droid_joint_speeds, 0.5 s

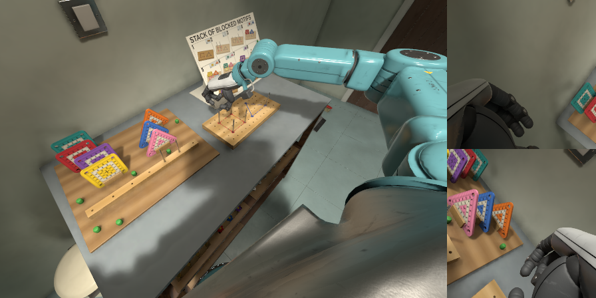R joints 84 67 -80 103 77 -44 8, 563 -288 140, 10 5 -99, 85 51 11, 10, tips 18 29 106, 18 65 108, 6 44 74. L joints 88 40 -29 98 55 -115 30, 548 300 382, 0 0 -100, -100 0 0, 23, tips 15 -28 124, 24 -65 125, 6 -65 125. Torso joints 257. Base. Head -33 52. Camera 151 -41 524, 51 -34 -79, -55 -83 0

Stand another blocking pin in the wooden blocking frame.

[0.05, -0.49, -0.05, 0.09, -0.26, -0.14, 0.31, 0.90, 0.000, 0.000, 0.000, 0.000, 0.000, 0.000, 0.000, 0.000, 0.000, -0.01, 0.00, 0.00, 0.00, 0.00, 0.01, 0.00, 0.76, 0.000, 0.000, 0.000, 0.000, 0.000, 0.000, 0.000, 0.000, 0.000, 0.002, 0.000, 0.000, 0.000, 0.00, 0.00]
